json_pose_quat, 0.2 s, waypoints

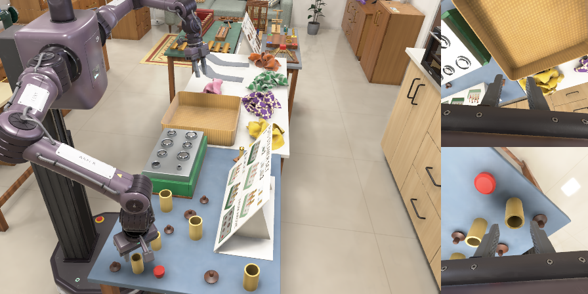R 318 -491 85, -15 21 -97, -81 -59 0, 48. L 483 306 307, 20 -17 -96, 66 76 0, 36. Base. Camera 537 -1143 937, 2 81 -58, 100 -1 3
{"right": {"position": [0.318, -0.491, 0.085], "rotation": [0.060, -0.884, 0.449, 0.115], "gripper": 0.048}, "left": {"position": [0.483, 0.306, 0.307], "rotation": [0.124, 0.347, 0.929, -0.046], "gripper": 0.036}, "base": [0.000, 0.000, 0.000]}

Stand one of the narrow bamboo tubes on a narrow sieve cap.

{"right": {"position": [0.318, -0.492, 0.066], "rotation": [0.060, -0.884, 0.449, 0.116]}}
